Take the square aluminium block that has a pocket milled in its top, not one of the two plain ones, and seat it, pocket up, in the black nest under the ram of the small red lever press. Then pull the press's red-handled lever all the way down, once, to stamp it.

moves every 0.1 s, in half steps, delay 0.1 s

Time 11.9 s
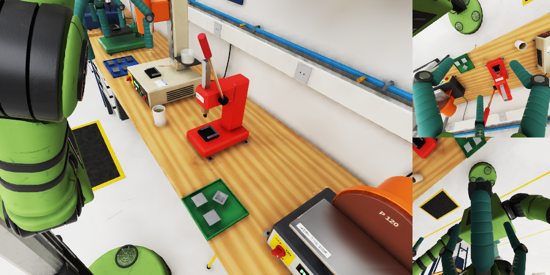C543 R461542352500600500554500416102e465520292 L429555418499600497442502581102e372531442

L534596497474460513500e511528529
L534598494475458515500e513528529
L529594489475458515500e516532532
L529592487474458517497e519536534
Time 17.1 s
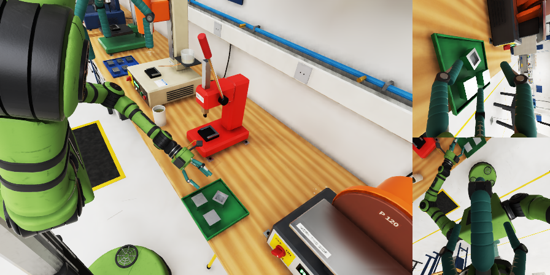C543 R461542352500600500554500416102e465520293 L503687391576545454544411486075e405631449

hold
hold
hold
hold
L514508492500500500495
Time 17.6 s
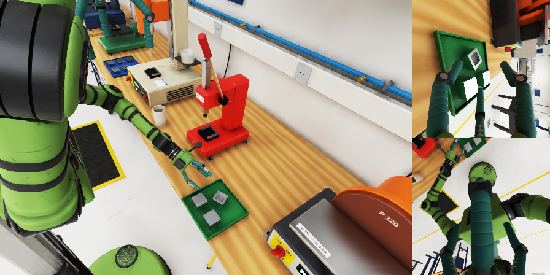C543 R461542353500600500554500416102e465520293 L503687391577546455545412488075e405632449

L528518484
L548530470
L561538464
L563542463
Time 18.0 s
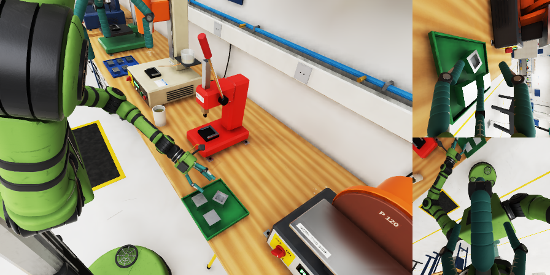C543 R461542353500600500554500416102e465520293 L509691387577546455545412488070e411634444

L557542466
L547540472
L539536477
L532530482
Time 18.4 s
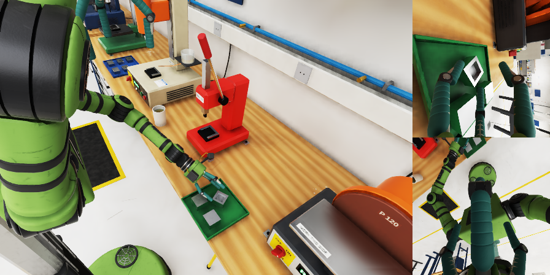C543 R461542352500600500554500416102e465520293 L518697382577546455545412488070e419637434

L524524486
L515514490
L507508495500500500460
L504500498500500500460
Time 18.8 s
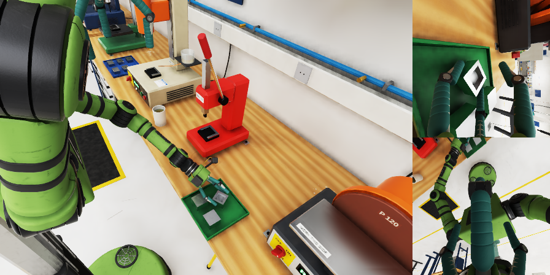C543 R461542352500600500554500416102e465520293 L521700381577546455545412488070e422638430

L500498500500500500460
L500496500500500500460
L500496500501500498460
L500494500501500498460
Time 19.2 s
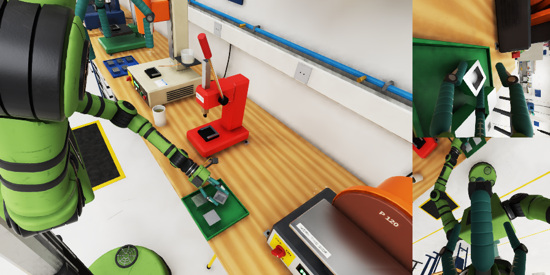C543 R461542353500600500554500416102e465520293 L521700381577546455545412488059e422638429

L500492500
L500478500
L500464500
L499448502
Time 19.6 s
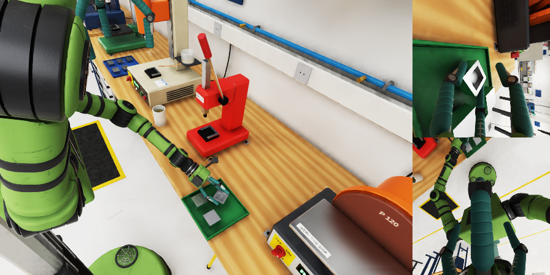C543 R461542352500600500554500416102e465520293 L521698380577545455545411487059e422637430

L498436499
L500434500
L500442500
L500460500
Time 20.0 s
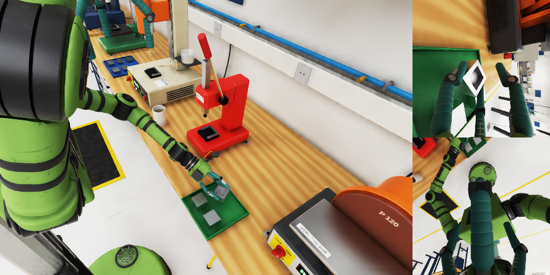C543 R461542353500600500554500416102e465520293 L521688381577545455545412487059e422632436

L500478500498500499500
hold
hold
hold
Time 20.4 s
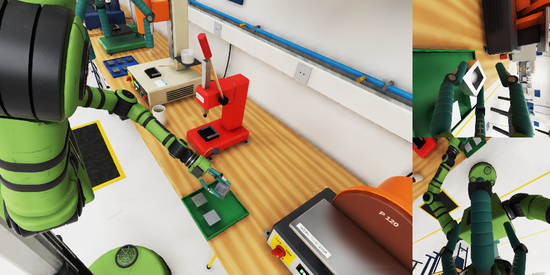C543 R461542353500600500554500416102e465520293 L521686381577545455544411488059e422631438

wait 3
L492488518500492500500
L483474541500484500500
L470456571500472500500
L462442592500462500500
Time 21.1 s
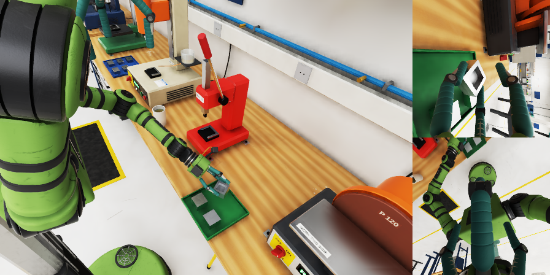C543 R461542352500600500554500416102e465520293 L520684384579545459545411490059e417632441

L456442606500456500500e403528538
L453446612500452500500e404530529
L451460611500452500500
L451470608500452500500
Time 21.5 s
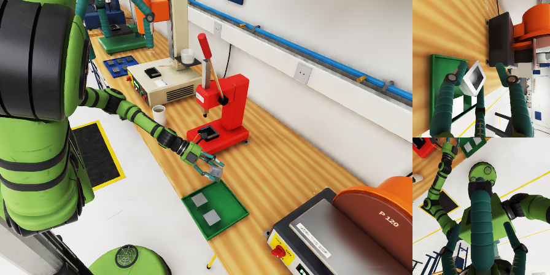C543 R461542353500600500554500416102e465520292 L513675400586546478547412501059e402636447

L450482605500452500500
L450490605501452498500
L448498604501450498500
L448502604501450498500
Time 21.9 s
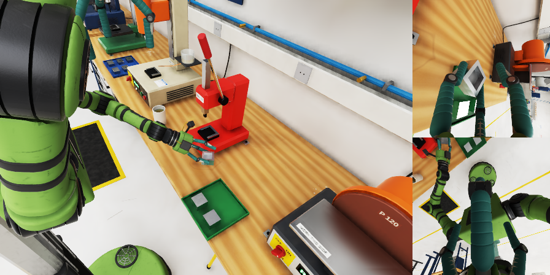C543 R461542353500600500554500416102e465520292 L505672416589546500545412512059e391639447

L448504604500450500500
L447506606500452500500
L449508607500452500500
L451512611500454500500
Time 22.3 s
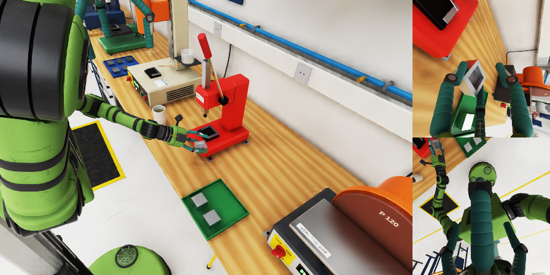C543 R461542353500600500554500416102e465520292 L497673432586546523541412524059e383642447

L459516610500458500500
L463518606500464500500
L471518592500470500500e485494505
L478514573500478500500
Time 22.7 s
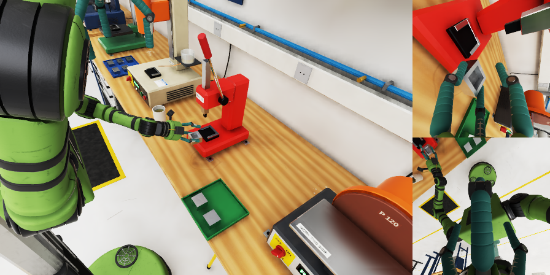C543 R461542353500600500554500416102e465520292 L491675449579546542534412532059e379642446

L487508546500486500500
L495502525
hold
hold
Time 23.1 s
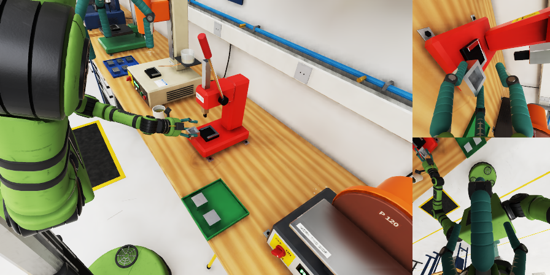C543 R461542353500600500554500416102e465520292 L489677457575546548532412535059e379642447

hold
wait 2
L510506503
L522512510
L537520520
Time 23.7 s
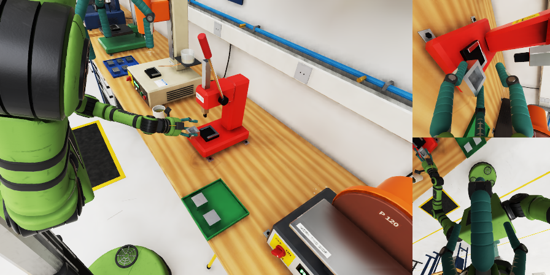C543 R461542353500600500554500416102e465520292 L489677457575546548532412535059e380642447

L549522527
L553520531
L553514531
L549508531
